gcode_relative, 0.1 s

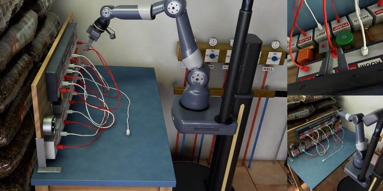R 638 -146 263, 50 -2 -87, 6 100 1, 13. Base. Camera 448 1558 900, -7 -88 -47, -100 4 6

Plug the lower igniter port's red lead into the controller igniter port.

G91 G1 X11.2 Y2.2 Z-3.1 A-0.2 B-0.1 C0.6 S0.0
